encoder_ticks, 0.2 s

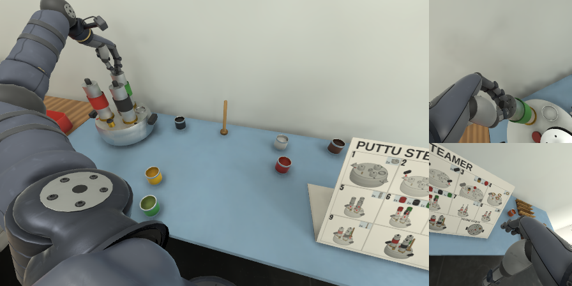R joints 98 88 -72 119 -96 81 -149, 451 -400 265, 0 0 -100, 100 0 0, 96, tips 15 -12 123, 21 106 124, 4 106 125, -13 107 122, -28 104 102. L joints 63 91 -35 55 80 -77 -8, 389 792 259, 0 -1 -100, -86 -51 0, 10, tips 14 -33 124, 23 -59 125, 7 -58 125, -10 -43 56, -22 -41 51. Torso joints 626. Base. Head 40 45. Camera 113 53 539, 54 45 -71, 64 -77 0
3165,3053,1228,3398,956,2969,348,96,15,-12,123,21,106,124,4,106,125,-13,107,122,-28,104,102,2762,3089,1651,2673,2957,1177,1954,10,14,-33,124,23,-59,125,7,-58,125,-10,-43,56,-22,-41,51,626,0,0,2048,2503,2561

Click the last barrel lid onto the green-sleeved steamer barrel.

3165,3054,1228,3398,956,2968,348,96,15,-12,123,21,106,124,4,106,125,-13,107,122,-28,104,102,2753,3098,1639,2679,2974,1190,1957,0,14,-34,124,23,-59,125,7,-57,125,-10,-43,56,-21,-41,51,626,0,0,2048,2502,2561
